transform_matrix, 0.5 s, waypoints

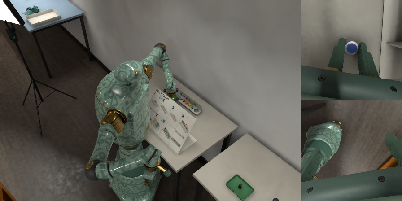R 352 -448 371, 0 0 -100, 0 -100 0, 110. L 226 364 32, 17 -20 -96, -73 -68 1, 22. Base. Camera 601 -1051 1541, -27 67 -70, 94 34 -3
right matrix: 1.000 0.000 0.000 0.352 0.000 -1.000 -0.001 -0.448 0.000 0.001 -1.000 0.371; gripper: 0.110
left matrix: 0.662 -0.730 0.172 0.226 -0.702 -0.684 -0.200 0.364 0.264 0.012 -0.965 0.032; gripper: 0.022
base: 0.000 0.000 0.000

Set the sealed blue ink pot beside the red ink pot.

right matrix: 1.000 0.000 0.001 0.352 0.000 -1.000 -0.001 -0.449 0.001 0.001 -1.000 0.371
left matrix: 0.686 -0.702 0.191 0.227 -0.679 -0.712 -0.176 0.371 0.260 -0.009 -0.966 0.065; gripper: 0.017
